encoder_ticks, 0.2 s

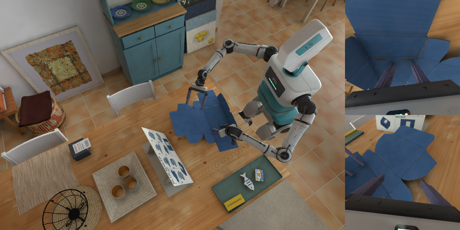R joints 77 45 -96 78 -66 34 -23, 621 -144 44, 38 60 -70, 66 -71 -25, 128. L joints 49 41 -59 96 80 -64 144, 498 84 19, 14 -57 -81, 97 23 1, 55. Torso joints 307. Base. Camera 976 693 1429, -10 -49 -86, -97 22 -1
2920,2556,955,2932,1300,2433,1792,128,2600,2515,1381,3141,2958,1320,3692,55,307,0,0,2048

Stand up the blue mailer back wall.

2862,2504,1016,2880,1347,2409,1700,128,2594,2509,1372,3132,2949,1322,3686,56,307,0,0,2048
